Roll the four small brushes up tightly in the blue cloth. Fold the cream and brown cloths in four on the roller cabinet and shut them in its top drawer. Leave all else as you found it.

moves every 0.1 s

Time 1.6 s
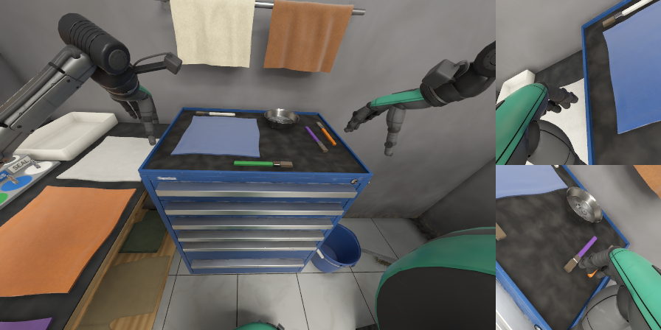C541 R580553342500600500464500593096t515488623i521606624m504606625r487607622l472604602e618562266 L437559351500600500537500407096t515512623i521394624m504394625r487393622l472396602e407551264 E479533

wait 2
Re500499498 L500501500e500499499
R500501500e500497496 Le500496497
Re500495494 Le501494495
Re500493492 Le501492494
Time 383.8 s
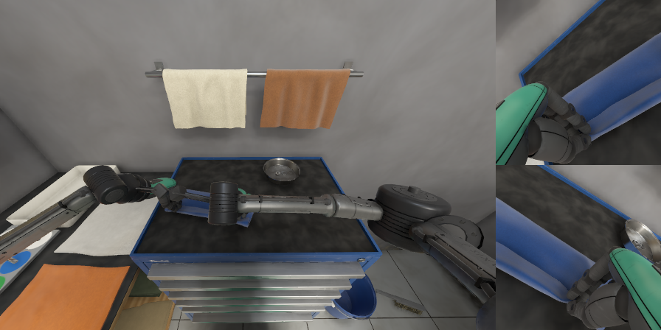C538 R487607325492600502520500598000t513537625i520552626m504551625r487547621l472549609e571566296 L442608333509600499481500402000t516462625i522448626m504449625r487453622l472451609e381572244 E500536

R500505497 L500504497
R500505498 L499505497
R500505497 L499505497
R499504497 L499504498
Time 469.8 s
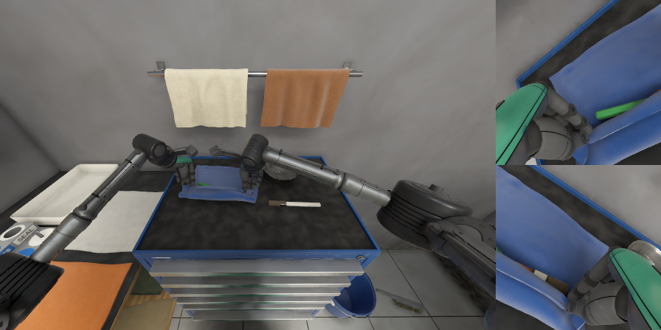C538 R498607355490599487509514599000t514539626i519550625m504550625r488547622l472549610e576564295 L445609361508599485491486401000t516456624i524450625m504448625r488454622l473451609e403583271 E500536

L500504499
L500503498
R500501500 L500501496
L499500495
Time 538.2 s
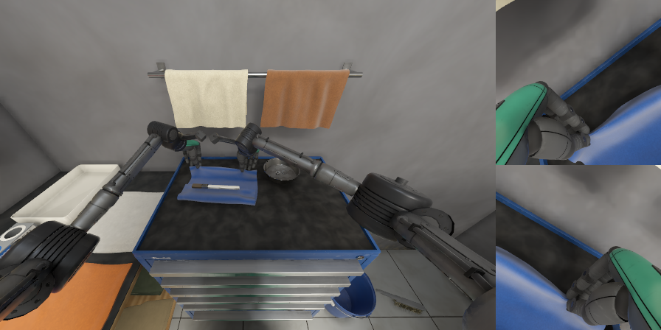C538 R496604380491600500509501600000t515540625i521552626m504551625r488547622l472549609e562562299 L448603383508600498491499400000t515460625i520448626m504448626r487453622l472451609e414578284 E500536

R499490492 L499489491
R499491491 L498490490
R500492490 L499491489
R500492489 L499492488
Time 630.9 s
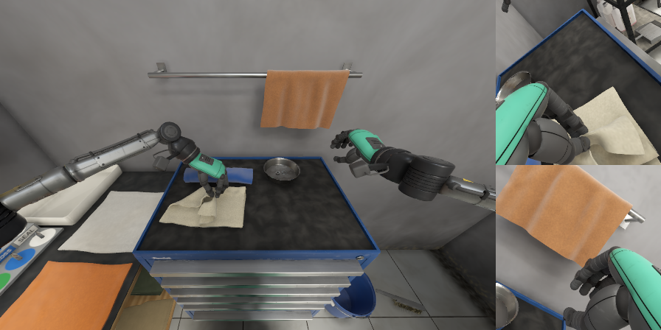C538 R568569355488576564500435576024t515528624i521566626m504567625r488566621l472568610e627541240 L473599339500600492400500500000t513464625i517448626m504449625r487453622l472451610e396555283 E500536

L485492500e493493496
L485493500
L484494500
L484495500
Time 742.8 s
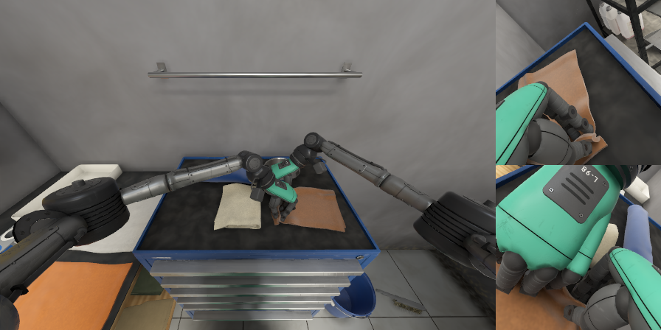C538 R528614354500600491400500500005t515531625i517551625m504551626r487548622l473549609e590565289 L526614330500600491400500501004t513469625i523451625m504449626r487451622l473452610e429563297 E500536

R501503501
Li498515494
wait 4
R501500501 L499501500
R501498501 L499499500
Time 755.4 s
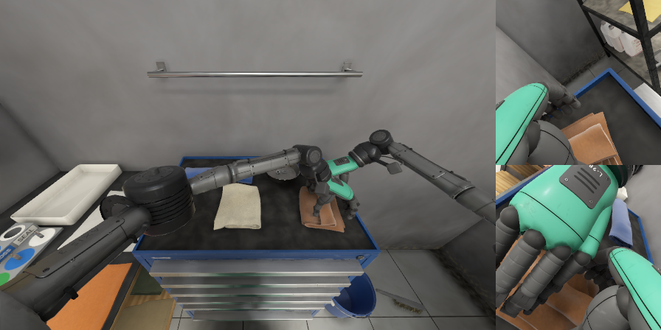C538 R567607350489599492401490507080t515499624i521594625m504594625r487595622l473594607e609561274 L563607327505599491400506507080t515501624i521406625m504406625r487405621l473407608e462557298 E500536

R500498501500500496500 L498499501500500497500e493497502
R499499500500500496500 L498500501500500497500e494498502
R499499501500500496500 L499499501500500496500e494500502
R499499501499500496500 L499499501e494502500
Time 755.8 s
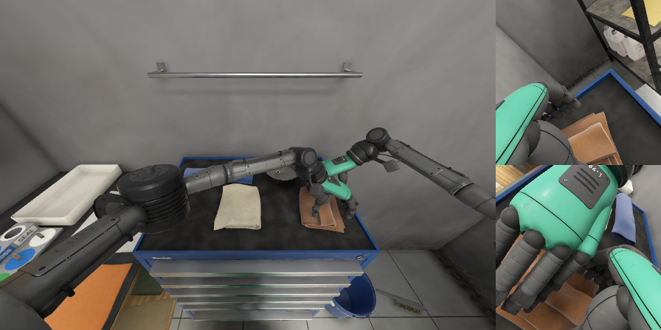C538 R567607350495600492400496508080t515499624i521594625m504594625r487595622l473594607e609560275 L562607327510599491401510507080t515501624i521406625m504406625r487405621l473407608e460556299 E500536

R499499501499500497500 L498500501500500497500e495505500
R500498501500500497500 L498500501499500497500e495505500
R500498501500500496500 L499501501499500496500
R500499500500500496500 L499502500500500497500
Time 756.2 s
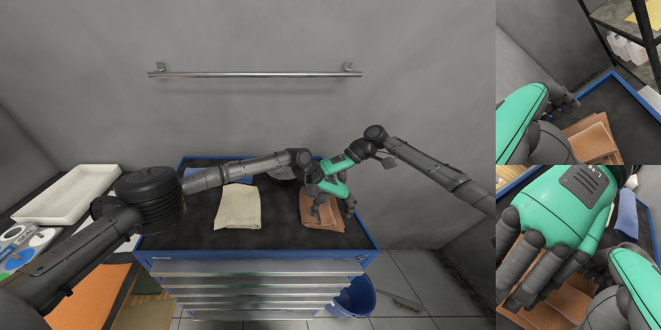C538 R568606350500600491400501508080t515499624i521594625m504594625r487595622l473594607e608559276 L562607327514598490401515507080t515501624i521406625m504406625r487405621l473407608e458558299 E500536

R499499501500500496500 L499502500500500497500
R500500501500500496500 L499502501500500497500
R500501501500500496500 L500502500499500497500
R501502501500500497500 L500502500500500497500
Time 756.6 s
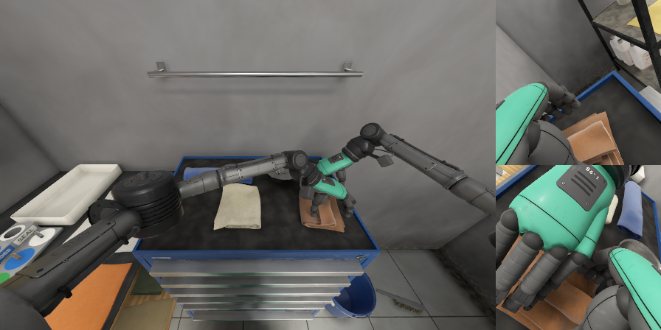C538 R568606351505599491400506507080t515499624i521594625m504594625r487595622l473594607e607558276 L562608328518598490402519507080t515501624i521406625m504406625r487405621l473407608e456560299 E500536

R501503502500500497500 L502501499500500498500
R502503502500500497500 L503501499500500498500
R502502501500500497500 L505500499
R504502499 L505500499
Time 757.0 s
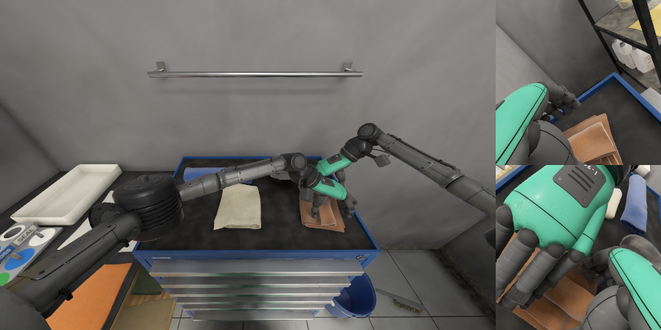C538 R569608351509599491401510508080t515499624i521594625m504594625r487595622l473594607e607558277 L563609327521597490403522507080t515501624i521406625m504406625r487405621l473407608e456561298 E500536

R505501499500500499500 L506499499
R506500499500500499500 L505500499500500499500e504496500
R506500499 L505500499e504494501
R506500498500500499500 L506499499500500499500e504494501
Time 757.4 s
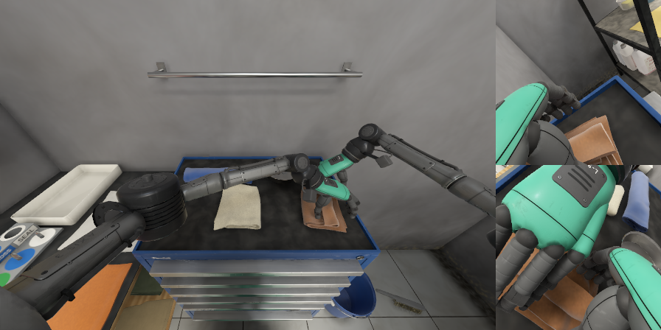C538 R571608351511599491401511507080t515499624i521594625m504595625r487595622l473594607e607558277 L565609327522597489403522507080t515501624i521406625m504406625r487405621l473407608e458560298 E500536

R507500498 L506499498500500499500e505498500
R507499498500500499500 L507498499e505499499
R508498498 L507498499500500499500
R508500497 L507499498500500499500
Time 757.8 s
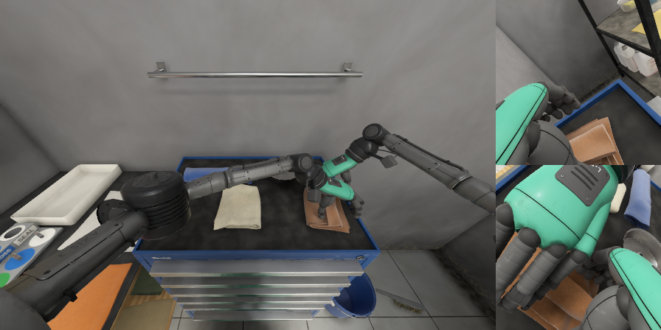C538 R574608350512599491401513507080t515499624i521594625m504595625r487595622l473594607e608558276 L568608327523597489403523507080t515501624i521406625m504406625r487405621l473407608e461559298 E500536

R508499498499500499500 L507499498500500498500
R508499498 L507499498
R508499499 L506498499
R508499498 L506498499500500499500
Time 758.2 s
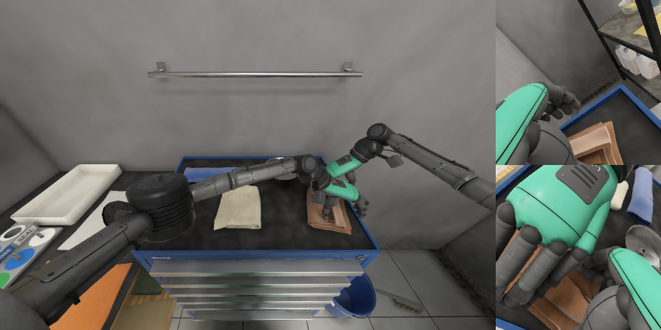C538 R577608350513599490401513507080t515499624i521594625m504595625r487595622l473594607e609557275 L571608326524596489403525507080t515501624i521406625m504406625r487405621l473407608e463560297 E500536

L504498499
R502499499
R500500500
hold
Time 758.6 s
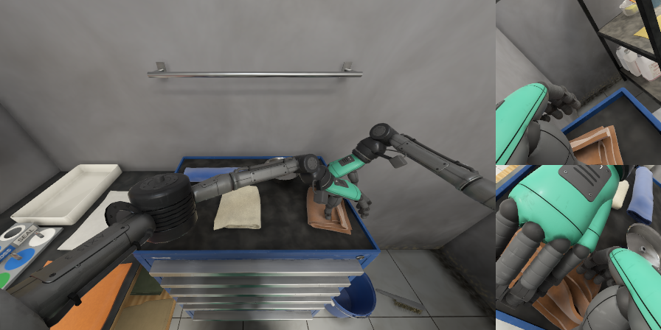C538 R578608349513599490401513507080t515499624i521594625m504595625r487595622l473594607e609557275 L572607326525596489404526507080t515501624i521406625m504406625r487405621l473407608e463560297 E500536

R500500500 L500500500
hold
hold
hold
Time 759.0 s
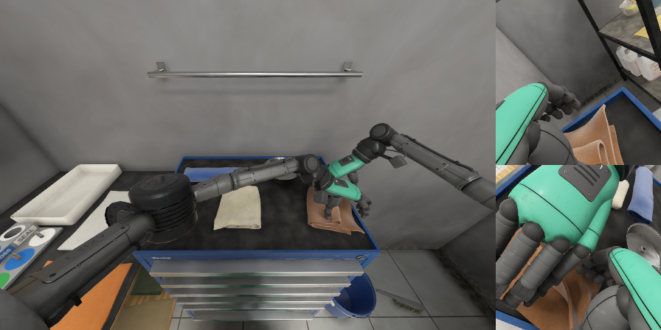C538 R578608349513599490401513507080t515499624i521594625m504595625r487595622l473594607e609557275 L572607326525596489404526507080t515501624i521406625m504406625r487405621l473407608e464560297 E500536

hold
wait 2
R500498500 L501499500
R501497499500500499500 L503498499500500499500
R501496499 L505498499
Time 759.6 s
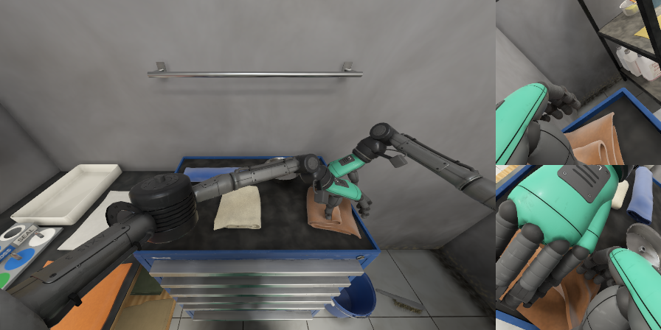C538 R579607349513599490401514507080t515499624i521594625m504595625r487595622l473594607e610557275 L573607326525596489404526507080t515501624i521406625m504406625r487405621l473407608e464560297 E500536

R501496499 L505498498500500499500
R501495499 L505498498
R501495499 L505498498500500499500
R501496499 L505498499
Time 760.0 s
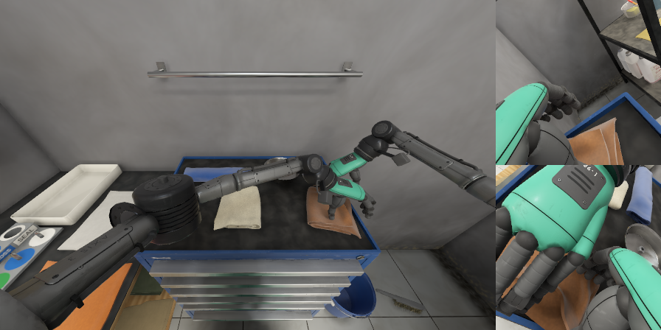C538 R579605349514599490401514507080t515499624i521594625m504595625r487595622l473594607e610556274 L575606325527596489404527507080t515501624i521406625m504406625r487405621l473407608e466560296 E500536

R502496499 L506498499500500499500
R503495498 L506498499
R503495498 L507498498500500499500
R504495498 L507498498
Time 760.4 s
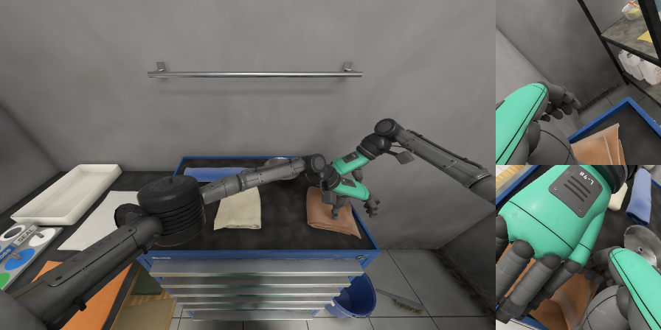C538 R580604348514599490401514507080t515499624i521594625m504595625r487595622l473594607e611556274 L577606325527596489404528507080t515501624i521406625m504406625r487405621l473407608e468560295 E500536

R504495499 L507498498
R504495499 L507498499500500499500
R504496498 L508497499
R505495498 L508497499
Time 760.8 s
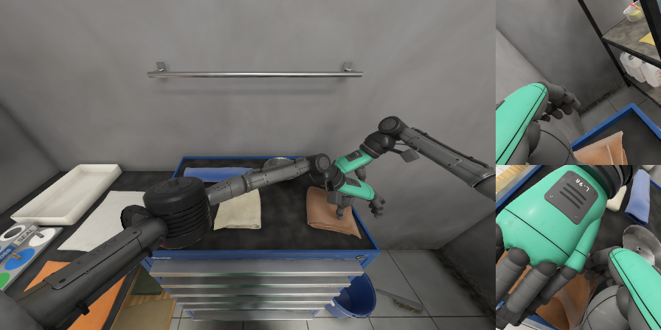C538 R582602348514599490401514507080t515499624i521594625m504595625r487595622l473594607e611555273 L580605324529595489405529507080t515501624i521406625m504406625r487405621l473407608e471560294 E500536

R505495498 L508497498500500499500
R505495499 L507497498
R504495499 L506496498
R504494499 L505493499500500499500
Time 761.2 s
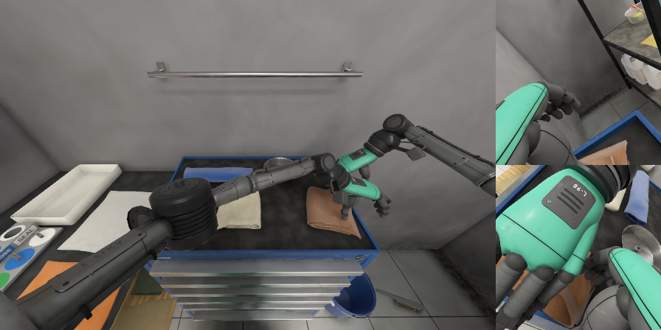C538 R584600347513599490401514507080t515499624i521594625m504595625r487595622l473594607e612554272 L583604324529595489405530507080t515501624i521406625m504406625r487405621l473407608e474559293 E500536

R503493499 L505491499
R503492499 L503490499e501491502
R502491499 L502489499e500488503
R502490499 L501488500e499488504
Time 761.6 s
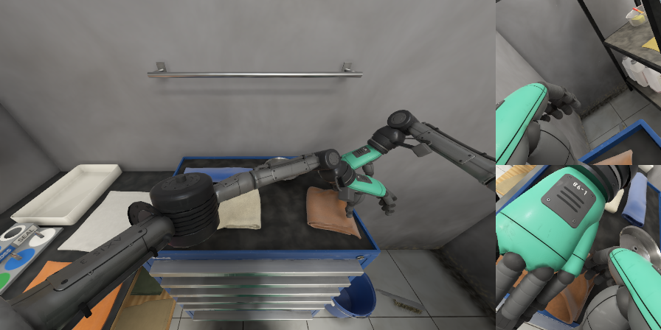C538 R585597347513599490401514507080t515499624i521594625m504595625r487595622l473594607e612553272 L585600323530595489405531507080t515501624i521406625m504406625r487405621l473407608e475556294 E500536

R502491499 L502488500e500490502
R501494500 L501493500
hold
hold
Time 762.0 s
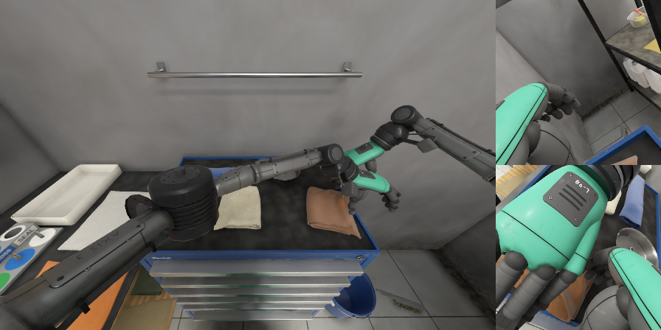C538 R585595347513599490401514507080t515499624i521594625m504595625r487595622l473594607e613553272 L585597323530595489405531507080t515501624i521406625m504406625r487405621l473407608e475554294 E500536

hold
hold
B496500500
B485500500
R500499498 L500499498 B469500500
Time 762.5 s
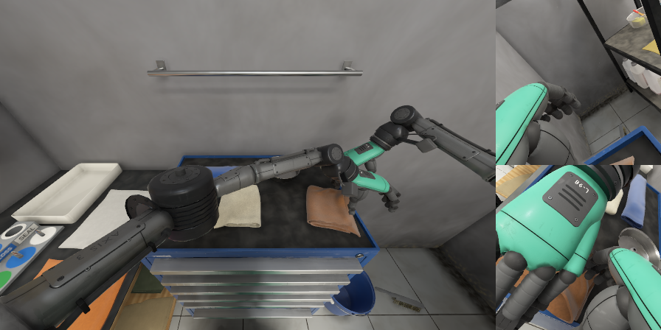C539 R585596346513599489401514507080t515499624i521594625m504595625r487595622l473594607e613552271 L585598323530595488405531507080t515501624i521406625m504406625r487405621l473407608e475554293 E500536

B454500500
B445500500
B442500500
R500498498501500500500 B445500499
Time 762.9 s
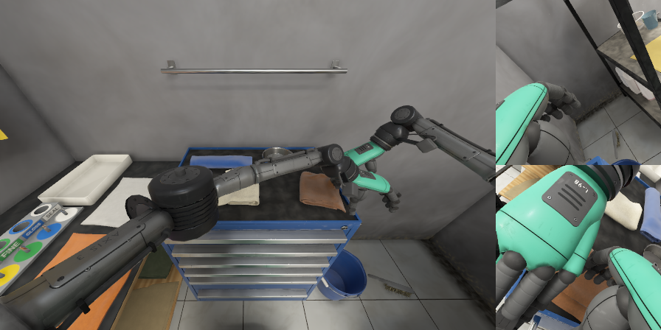C538 R586594347513599491401514507080t515499624i521594625m504595625r487595622l473594607e613553277 L586597324530595489405531508080t515501624i521406625m504406625r487405621l473407608e475554299 E500536

B454500499
B469500500
B485500501
hold
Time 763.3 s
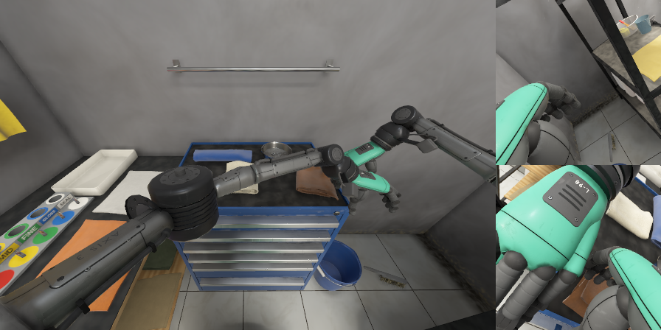C538 R586594347513599491401514507080t515499624i521594625m504595625r487595622l473594607e613553274 L585597324530595489405531507080t515501624i521406625m504406625r487405621l473407608e475554296 E500536

hold
hold
hold
hold
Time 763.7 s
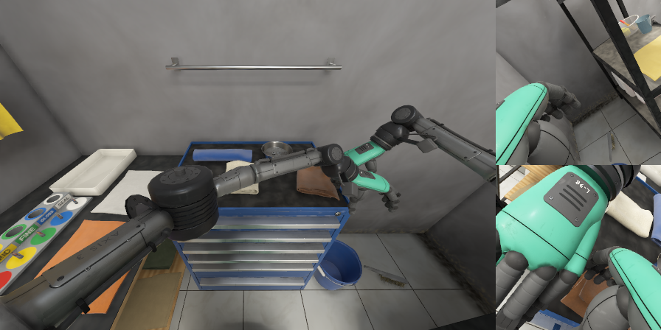C538 R586595347513599491401514507080t515499624i521594625m504595625r487595622l473594607e613553272 L585597323530595489405531507080t515501624i521406625m504406625r487405621l473407608e475554294 E500536

hold
hold
hold
hold
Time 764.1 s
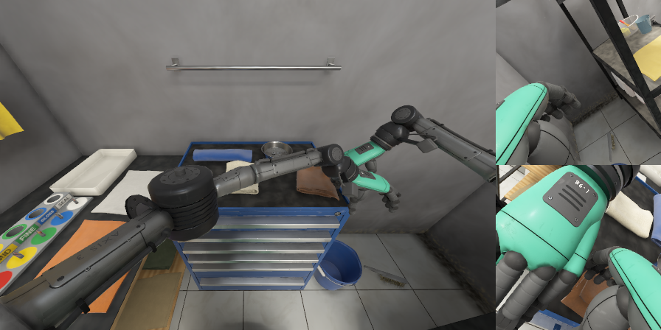C538 R586595347513599491401514507080t515499624i521594625m504595625r487595622l473594607e613553272 L585597323530595489405531507080t515501624i521406625m504406625r487405621l473407608e475554294 E500536

hold
hold
Re497509501
Re494516502
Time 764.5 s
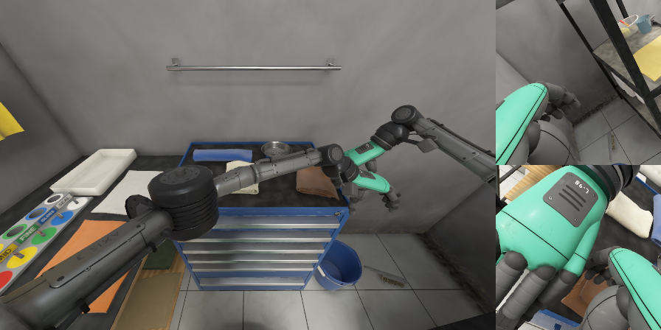C538 R586595347513599491401514507080t515499624i521594625m504595625r487595622l473594607e612554272 L585597323530595489405531507080t515501624i521406625m504406625r487405621l473407608e475554295 E500536

R499500501e493518502
Re492516502
Re491517503
R500499499500501500500t500506500i500493500m500495500r500496500l500495502e493514501 L493497500t500505500i500495500m500495500r500495500l500494497
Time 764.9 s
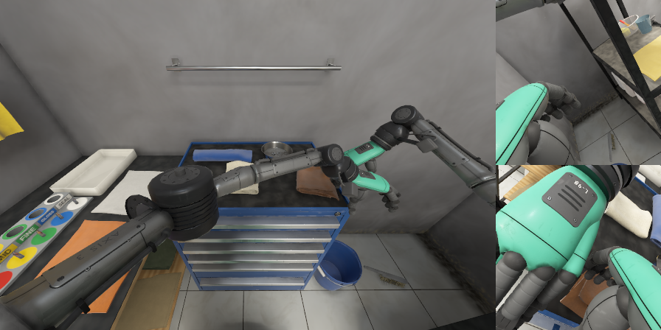C538 R585595347513599491401514507080t515499624i521594625m504595625r487595622l473594608e609561273 L585597323530595489405531507080t515501624i521406625m504406625r487405621l473407608e475554294 E500536

R500499498500502501500t500512500i500488500m500489500r500491500l500489502e498508499 L478495501500499502500t500510499i500493500m500490500r500492500l500491496
R501497499500503502500t500513500i500487500m500488500r500489500l500491501e501503497 L464492503500497504500
R500497499500504502500t500505500i500494500m500495500r500490500l500496500 L459491503500497504500r500494500
R500498498501504502500t500504500i500497500m500495500r500496500l500499499 L459491502500498504500i500498500l499496498
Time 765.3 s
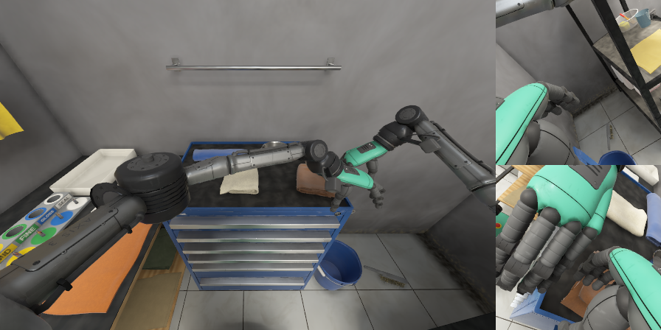C538 R586594346510599490401512512056t515511624i521581625m504584625r487582622l473584609e609563272 L572594324527596490404527504096t515511623i521399625m504396625r487396622l473399604e461551300 E500536

R500498498501504502500t500504500i500497500m500499500r500497500l500499500 L459491502500498504500i500497500
R501498498500504503500t500501500i500499500 L460491503500498504500e462487506
R500497498500504503500t500503500i500498500m500499500 L462492504500498504500e466486504
R500498498500504502500t500499500i500501500m500498500 L465493506499498504500
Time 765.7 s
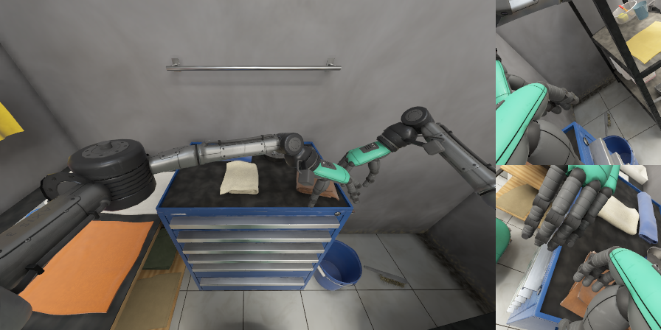C538 R586593346506599490402508518052t515514624i521579625m504582625r487581622l473583609e610563270 L556591326522597492402522501096t515511623i521396625m504396625r487395622l472397603e446546302 E500536

R500498498500503502500 L468495509499497504500
R501498498500503502500t500499500m500499500 L472495513499497503500
R500498498501504502500 L475498514500498503500
R499499496501505503500 L477499514499498503500
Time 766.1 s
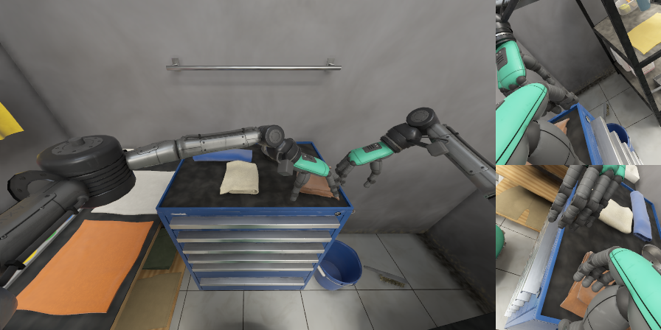C538 R586593345503600491403505523052t515513624i521580625m504580625r487581622l473583609e612564268 L545590331518598492402518498096t515511623i521396625m504396625r487395622l472397603e437544302 E500536

R498500493502506505500 L478498515500498503500
R497502490504508507500 L478498516500497502500e488495499
R494505486507510509500 L477498515500497502500
R493505483508511511500 L477498515500498502500
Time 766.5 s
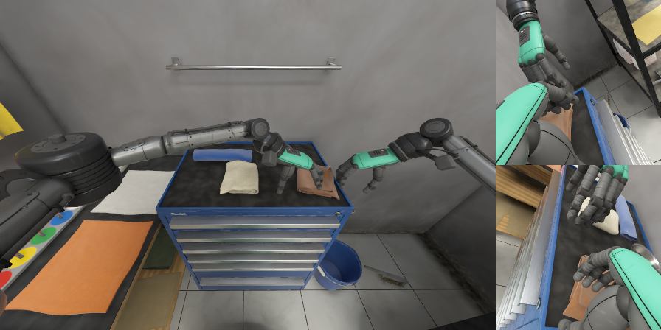C538 R583594341493600498406494534052t515513624i521580625m504580625r487581622l473583609e617565259 L535589337516598492401515494096t515511623i521396625m504396625r487395622l472397603e431543301 E500536

R492505481508512511500 L477498515500498503500
R493505482508512511500 L479499514500498503500
R493505483507511509500 L481498514500497502500
R494505485506509508500 L483498512499498502500
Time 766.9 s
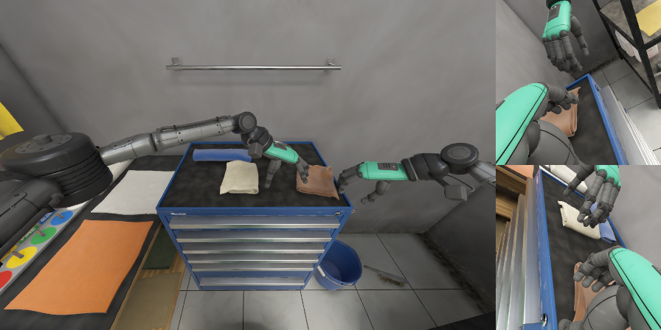C538 R580595335480597511414477547052t515513624i521580625m504580625r487581622l473583609e624560241 L527588343513599492401512490096t515511623i521396625m504396625r487395622l472397603e428543301 E500536

R493505487505508508500e507485471 L484499511500498502500
R493505487505508508500e503495471 L484499511500498502500
R494505487505508508500 L484499511
R494506485506509508500 L482499512500498502500
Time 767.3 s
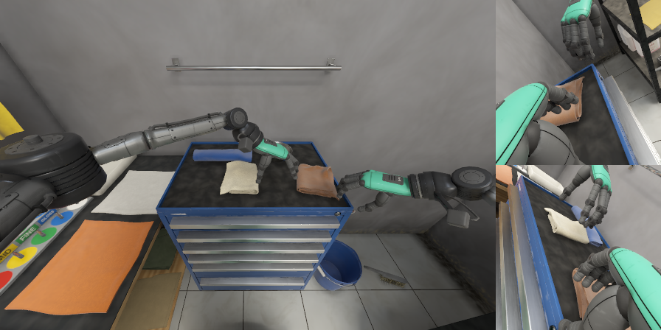C538 R577597330472593521423464553052t515513624i521580625m504580625r487581622l473583609e625558229 L521588347511599492401510488096t515511623i521396625m504396625r487395622l472397603e425542300 E500536

R493506484507511509500 L480499513500498502500
R491506482508512510500 L478498515500497502500e494496499
R490506482508512511500 L478498515500497502500e496495500
R490507483509511510500 L479498515500498503500e495495498
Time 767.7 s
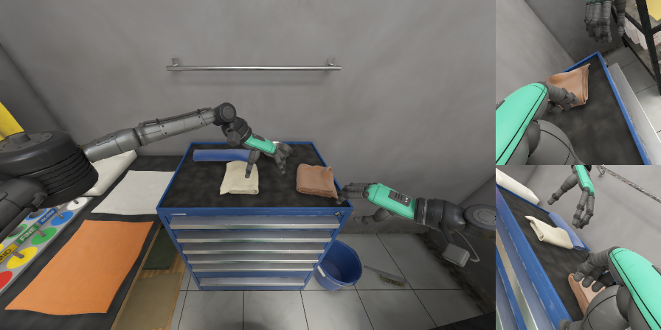C538 R573600324464586537439448560052t515513624i521580625m504580625r487581622l473583609e617573213 L512588353508599493401507485096t515511623i521396625m504396625r487395622l472397603e422541300 E500536

R489509484510511510500 L481500513500498503500e497497499
R489512486511510509500 L484501512500498502500
R488513488512510509500 L488500511500498501500
R487516489513509508500 L490502510
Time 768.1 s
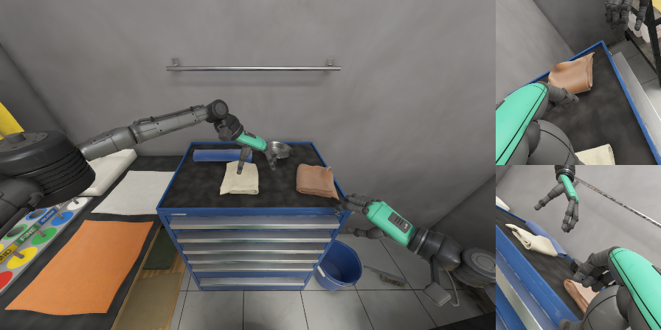C538 R569604319461573555455432558052t515513624i521580625m504580625r487581622l473583609e602585198 L506588358506600493402505482096t515511623i521396625m504396625r487395622l472397603e421541299 E500536

R486516489513509508500 L491502510499498501500
R486516490513509508500 L491502509
R486516490513509508500 L491502509500499501500
R486517491513509508500e440516489 L492502509500499501500
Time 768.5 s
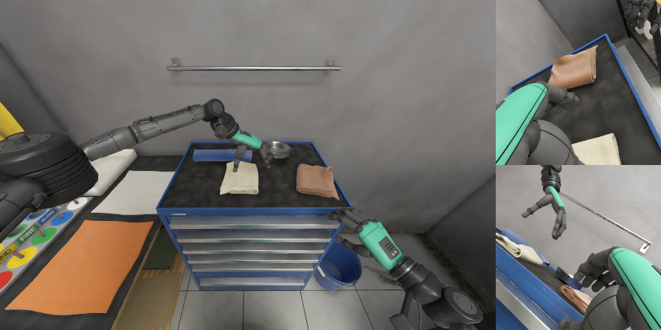C538 R563610315462557573470418549052t515513624i521580625m504580625r487581622l473583609e577596190 L502589362505600492402503480096t515511623i521396625m504396625r487395622l472397603e422542300 E500536

R486517491513509508500e447510493 L492502509500498501500
R487517491513509508500e453506496 L492502509500498501500
R487517492513509507500e456505500 L491502509
R488518495513508507500e463505507 L491502509500499501500
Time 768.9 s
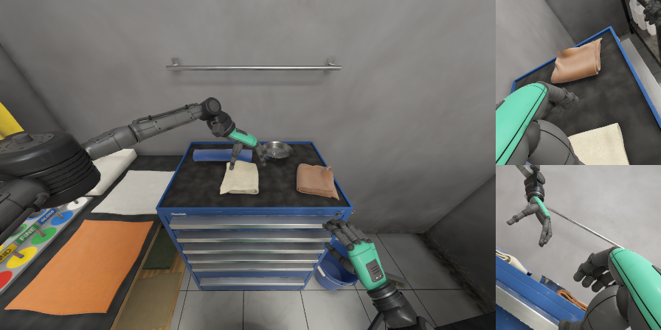C538 R558617312467538586485408536052t515513624i521580625m504580625r487581622l473583609e557599188 L498590365504600492402502478096t515511623i521396625m504396625r487395622l472397603e423542300 E500536

R489519500514508506500e471508513 L491502509500498501500
R491520504515507505500e480510519 L491501510500498501500
R492522506515507505500e487513524 L492502510500498501500
R492522508516507504500e492514528 L492502510
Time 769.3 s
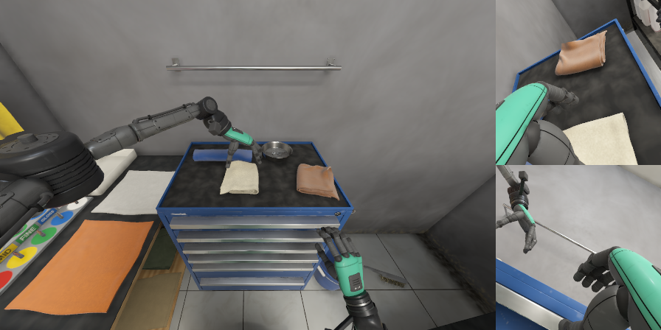C538 R555624314474517595496401516052t515513624i521580625m504580625r487581622l473583609e547603195 L495591369503600492403501475096t515511623i521396625m504396625r487395622l472397603e424542300 E500536

R492522509515507504500e496514531 L492502509500499501500
R495516507511505503500e500510524 L494501506500499501500
L497500503
hold
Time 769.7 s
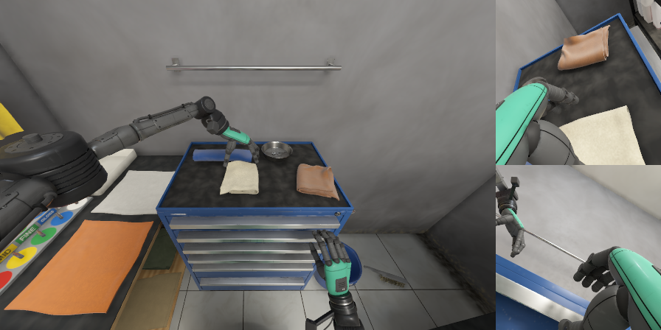C538 R553629316480503598499400503052t515513624i521580625m504580625r487581622l473583609e546607204 L493591371502600492403500475096t515511623i521396625m504396625r487395622l472397603e426542300 E500536

hold
hold
R499501508e506502504
R499502515e513505509
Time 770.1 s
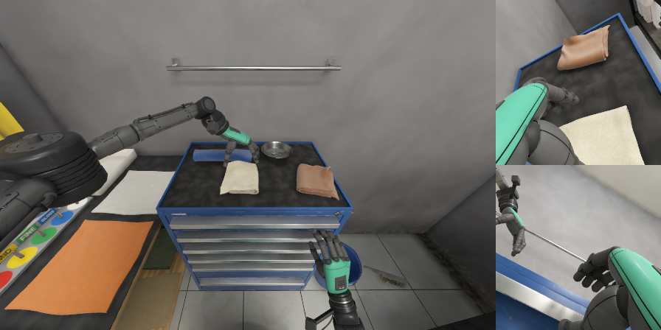C538 R553629318480503598499400503052t515513624i521580625m504580625r487581622l473583609e547607204 L493591371502600492403500475096t515511623i521396625m504396625r487395622l472397603e426542301 E500536

R499502520e516506512
R499502519e516505513
R499501518e515504513
R499502517e510504513
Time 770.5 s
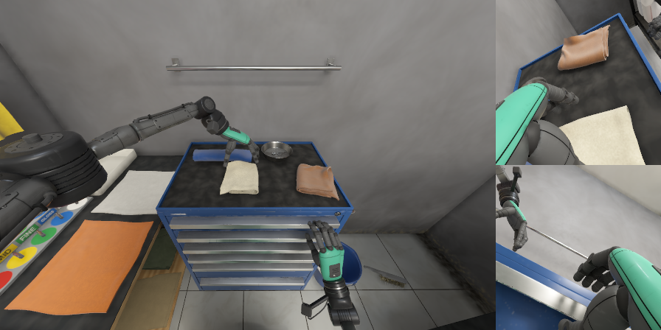C538 R553630326480503598499400503052t515513624i521580625m504580625r487581622l473583609e553609210 L493591371502600492403500475096t515511623i521396625m504396625r487395622l472397603e426542300 E500536

R499502515
R499501513
R500500511
R500500510
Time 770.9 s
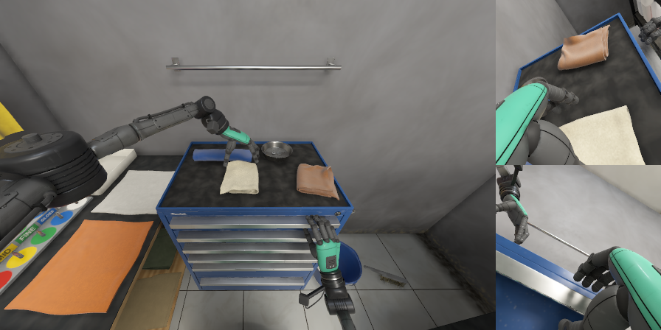C538 R553630331480503598499400503052t515513624i521580625m504580625r487581622l473583609e554610214 L493591371502600492403500475096t515511623i521396625m504396625r487395622l472397603e426542300 E500536

R500500508
R500500507
R500500505
hold
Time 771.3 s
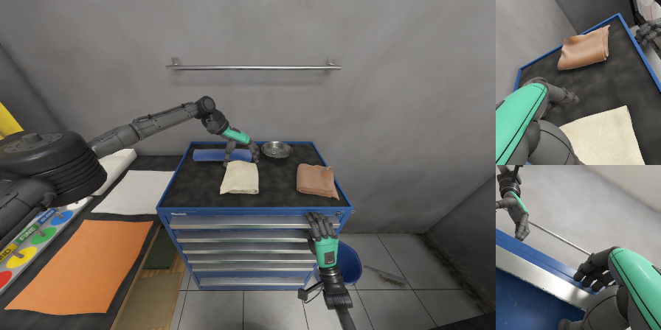C538 R553631333480504598499400503052t515513624i521580625m504580625r487581622l473583609e554611217 L493591371502600492403500475096t515511623i521396625m504396625r487395622l472397603e426542300 E500536

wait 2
Rt500505500i500495500m500495500r500495500l500495500
hold
Rt500505500m500495500r500495500l500495500
Rt500504500i500496500m500495500r500494499l500495500
